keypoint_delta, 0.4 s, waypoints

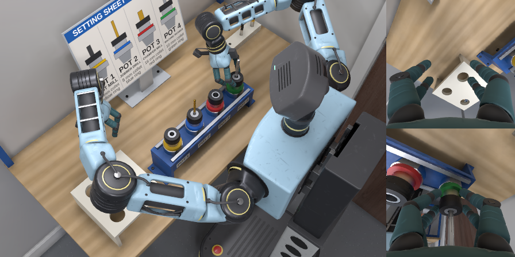R 125 1126 883, 35 93 -11, 29 0 96, 31, tips 18 -24 131, 19 24 131, -19 29 132, -19 -29 132. L -271 1098 668, 0 100 0, 100 0 -7, 70, tips 19 43 131, 19 -43 131, -19 -43 131, -19 43 131. Base. Camera 1301, 0 86 52, 100 0 0

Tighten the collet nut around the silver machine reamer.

R503501506489501489503501493t500500500i500500499m500473492r500525492 L500500500495500501504500500i500500500m500499500r500500500 B500500500
